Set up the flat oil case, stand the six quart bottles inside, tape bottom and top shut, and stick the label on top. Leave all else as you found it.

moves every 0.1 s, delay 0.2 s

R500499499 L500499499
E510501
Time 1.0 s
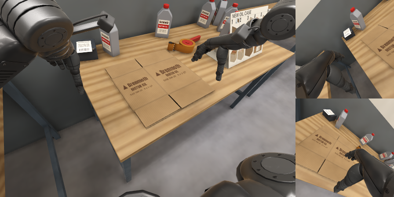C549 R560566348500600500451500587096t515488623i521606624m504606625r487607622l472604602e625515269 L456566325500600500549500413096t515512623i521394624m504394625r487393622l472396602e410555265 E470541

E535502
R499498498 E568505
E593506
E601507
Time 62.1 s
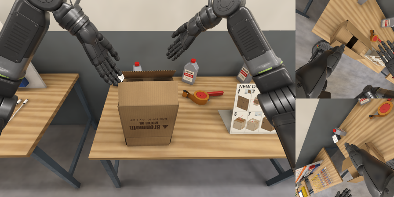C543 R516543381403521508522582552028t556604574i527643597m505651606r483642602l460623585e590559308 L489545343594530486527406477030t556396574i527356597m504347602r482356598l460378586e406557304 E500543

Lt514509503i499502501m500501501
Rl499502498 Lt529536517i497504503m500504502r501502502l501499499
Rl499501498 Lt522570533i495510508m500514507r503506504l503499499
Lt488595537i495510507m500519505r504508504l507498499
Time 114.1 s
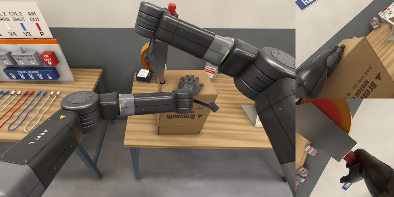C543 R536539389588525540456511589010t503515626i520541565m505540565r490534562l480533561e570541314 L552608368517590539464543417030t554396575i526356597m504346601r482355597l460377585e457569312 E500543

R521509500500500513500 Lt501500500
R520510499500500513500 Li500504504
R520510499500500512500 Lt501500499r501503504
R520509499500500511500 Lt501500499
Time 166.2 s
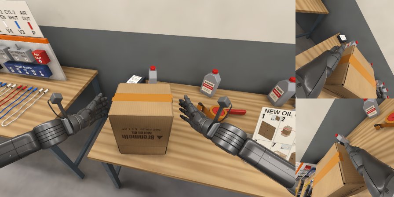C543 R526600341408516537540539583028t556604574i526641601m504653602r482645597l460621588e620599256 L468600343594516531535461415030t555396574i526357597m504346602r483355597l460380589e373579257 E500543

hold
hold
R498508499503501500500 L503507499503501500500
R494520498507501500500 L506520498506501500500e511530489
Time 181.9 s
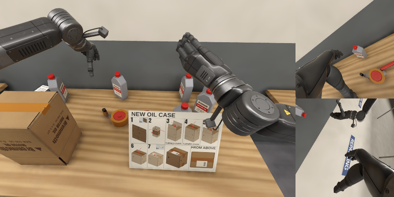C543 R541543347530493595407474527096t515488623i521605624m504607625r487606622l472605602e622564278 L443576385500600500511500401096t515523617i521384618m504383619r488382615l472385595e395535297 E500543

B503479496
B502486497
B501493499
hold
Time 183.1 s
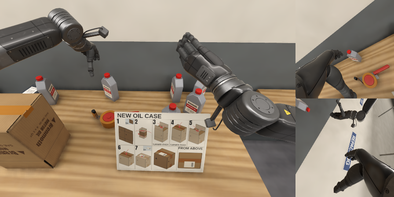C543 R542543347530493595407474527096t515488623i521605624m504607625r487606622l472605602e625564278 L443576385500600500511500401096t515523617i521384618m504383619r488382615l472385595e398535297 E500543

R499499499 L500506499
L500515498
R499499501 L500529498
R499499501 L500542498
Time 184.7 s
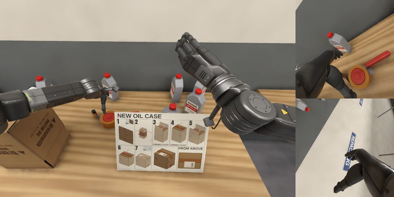C543 R541543348529492595407474526096t515488623i521605624m504607625r487606622l472605602e625564278 L444637384500600500511500401096t515523617i521384618m504383619r488382615l472385595e400560300 E500543

L500539498e512522502
L499526498
L500512499
hold
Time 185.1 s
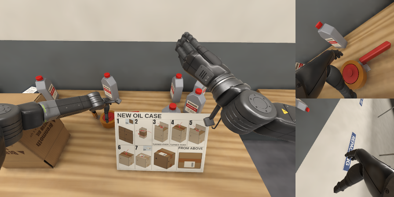C543 R541543348529493595407474526096t515488623i521605624m504607625r487606622l472605602e625564278 L444655383500600500511500401096t515523617i521384618m504383619r488382615l472385595e405570301 E500543

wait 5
L500498500
hold
hold
hold
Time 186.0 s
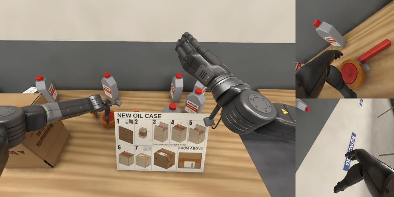C543 R541543348529492595407474526096t515488623i521605624m504607625r487606622l472605602e625564278 L444657383500600500511500401096t515523617i521384618m504383619r488382615l472385595e406572301 E500543

L500504499
L500510498
L500518498
L500521499
L500520499
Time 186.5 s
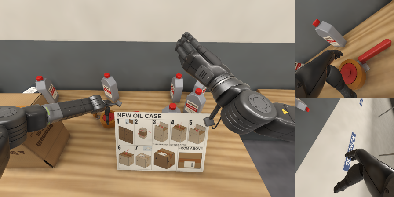C543 R541543348529492595407474526096t515488623i521605624m504607625r487606622l472605602e625564279 L444658384500600500511500401096t515523617i521384618m504383619r488382615l472385595e407573301 E500543

L500515499
hold
L500502499
hold
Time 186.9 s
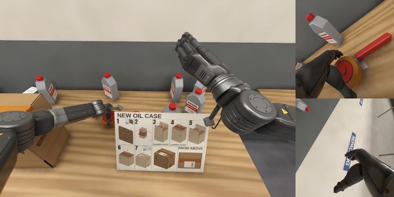C543 R541543348529492595407474526096t515488623i521605624m504607625r487606622l472605602e625564278 L444666383500600500511500401096t515523617i521384618m504383619r488382615l472385595e410578301 E500543

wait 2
Lt500496502i500505503m500502502r500502502l500502502
Lt500494503i500507504m500504503r500504503l500504504
Li500507504m500505503r500505503
Li500507503m500506503r500506503l500504503
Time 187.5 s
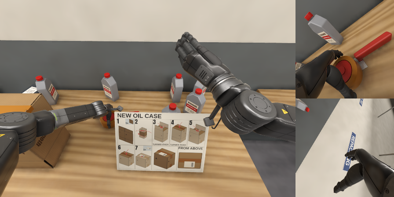C543 R541543348529492595407474526096t515488623i521605624m504607625r487606622l472605602e625564278 L444667383500600500511500401096t515522618i521385619m504384619r488383615l472386595e410578301 E500543

Li500505502m500505503r500505503l500504503
Lt500498501i500501500m500505502r500505503l500504503
Lt500496502m500505502r500505502l500506504
Lt500499501m500505501r500505501l500506504
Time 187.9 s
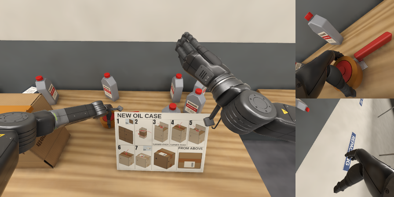C543 R541543348529492595407474526096t515488623i521605624m504607625r487606622l472605602e625564278 L444667383500600500511500401096t515517620i521392623m504391624r488389619l472391599e410578301 E500543

Lt501501499r500505501
Lm500501500r500506500l500503502
Lt500481505i500508503m500505501r500503500l500501501
Lt500463505i499518504m500511501
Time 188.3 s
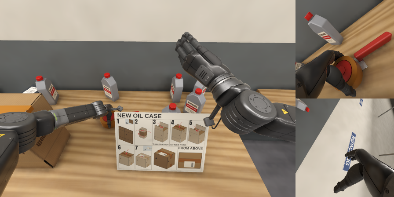C543 R541543348529492595407474526096t515488623i521605624m504607625r487606622l472605602e625564279 L444667383500600500511500401096t515517621i521391622m504395625r488396622l472398604e410578301 E500543

Lt502450502i499525505m500515501
Li499524504m500516501r500509501
Li499524504m500518500r500511502
Lt501456500r501511502
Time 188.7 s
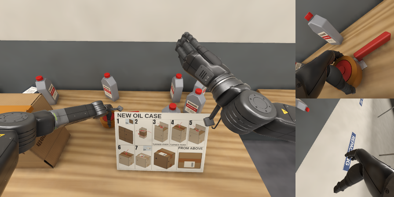C543 R541543348529492595407474526096t515488623i521605624m504607625r487606622l472605602e625564279 L444667383500600500511500401096t515510623i521394623m504395625r487397621l472399604e410578301 E500543

Lr501509501
hold
Lt498456500m502519501r502510502
hold
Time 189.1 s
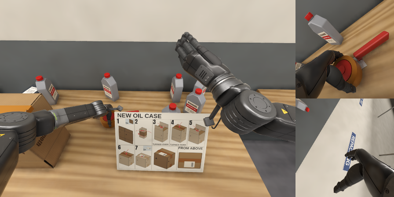C543 R541543348529492595407474526096t515488623i521605624m504607625r487606622l472605602e625564279 L444666384500600500511500401096t517509623i521394623m503394625r486398622l472399604e410578301 E500543

L500498500
L499494500t497456500m502520501
L499490500
L499486500
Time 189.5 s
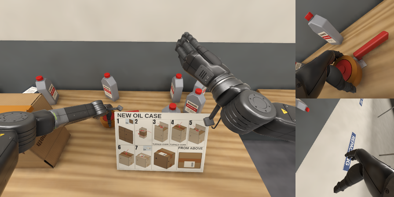C543 R541543348529492595407474526096t515488623i521605624m504607625r487606622l472605602e625564279 L444666383500600499511499401096t517510623i522393623m503393625r487397622l472399604e410578301 E500543

R500498497 L501486500t496457500m502521501r503511502
hold
L501493499
hold
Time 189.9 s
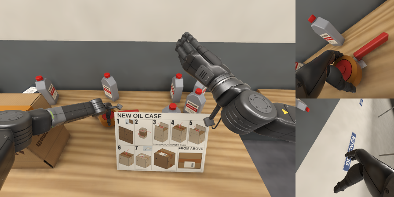C543 R541543348529492595407474526096t515488623i521605624m504607625r487606622l472605602e625564278 L444663383500600500511500401096t516510623i523394623m504393625r487396622l472399604e408576301 E500543

hold
L500490499501501499500t496458500i496525504r503511502e497493502
L500481499
L502465497499503496500
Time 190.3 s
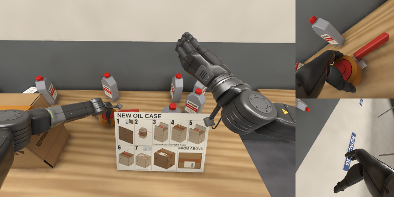C543 R541543348529492595407474526096t515488623i521605624m504607625r487606622l472605602e625564278 L444662383500600500511500401096t516509623i523394623m504393625r487396622l472399604e408576301 E500543

L505453495498505492500
L509444493497508487500
R499499498 L511442490496510484500e477471491
R496500498 L512441489495512482500t500459500
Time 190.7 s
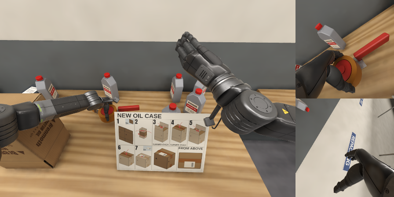C543 R541543348529492595407474526096t515488623i521605624m504607625r487606622l472605602e625564278 L445649382507600499506498400096t514509623i522394623m504393625r487396622l472399604e403569300 E500543

R490501499 L512441490494512482500
R482503499 L513441490494512482500
R474505499 L514442490495512482500
R468506499 L514441490495512481500t500459500i495525504m502522500
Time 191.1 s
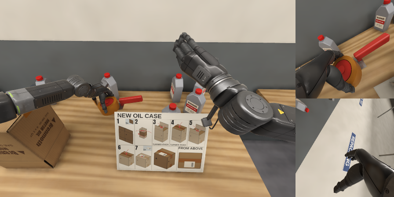C543 R539543348529492595407474526096t515488623i521605624m504607625r487606622l472605602e623565280 L450628379527596489491491401096t514509623i522394623m504393625r487396622l472399604e394560296 E500543

R466506498 L513442490495512481500
R465506498500500499500e465508529 L513441490494512481500
R466506498e465508526 L513442489495512481500
R466506498e464507524 L515442489495512481500t500460500r504511502
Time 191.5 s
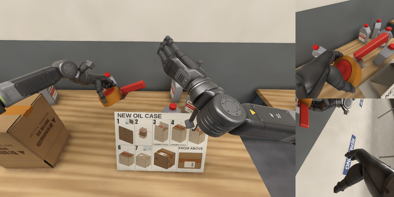C543 R527546348529492595407474527096t515488623i521605624m504607625r487606622l472605602e613569290 L456607374546586477473489404096t515509623i521394623m503393625r487396622l472399604e391558293 E500543

R466506498e463508522 L516443489495512481500
R466506498 L517445488494512482500
R467506499 L519450487495512482500e511495510
R467506498 L524462483495511483500e509501507
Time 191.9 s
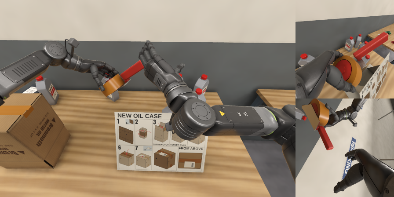C543 R513548348529492595407475527096t515488623i521606624m504607625r487606622l472605602e600572300 L462585370561571463456491411096t516509623i521393623m503393625r487396622l472399604e392557294 E500543

R466506498 L530476479495510483500e508509506
R467506498 L534494475495510484500t498461501i496527505m503523501e507518504
R470506498 L534505475495509485500e507523502
R477504498 L528511480496508488500
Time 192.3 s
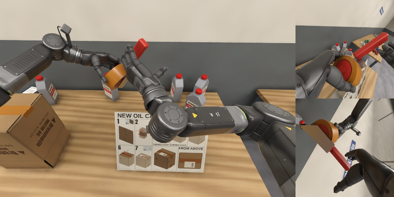C543 R500551348529492595407475527096t515488623i521605624m504607625r487606622l472605602e586575306 L472572363568553450442496418096t516509623i521393623m503393625r487396622l472399604e396557296 E500543

R485502499 L519510487497505492500
R494500499 L510506493499503496500
hold
R501499498
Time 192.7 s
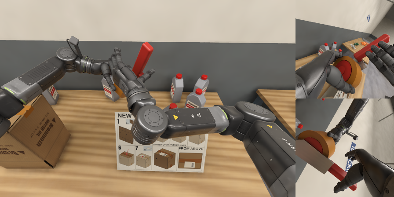C543 R492553348529492595407475527096t515488623i521606624m504607625r487606622l472605602e576577308 L481576356570541441435501424096t513511623i521395624m504395626r487397622l472399604e398565297 E500543

Lt501459501i496524503m502520500r505509501
hold
hold
L501498499
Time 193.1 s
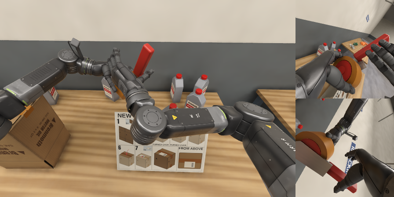C543 R491553348529492595407475527096t515488623i521605624m504607625r487606622l472605602e575577308 L482576356569541441434502425096t514511623i521395624m504394626r487397622l472399604e398566297 E500543

R503499499 L502498499t501461501i495525504m502522501r504511502
hold
L502498498
hold
hold
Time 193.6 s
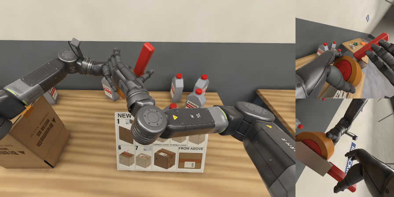C543 R492553348529492595407475526096t515488623i521605624m504607625r487606622l472605602e575577308 L482577356569541441434502425096t515510623i520394623m503394626r487396622l472399604e399566297 E500543

hold
R504498504
R508498511500500501500
R514498520
R517498526499501501500
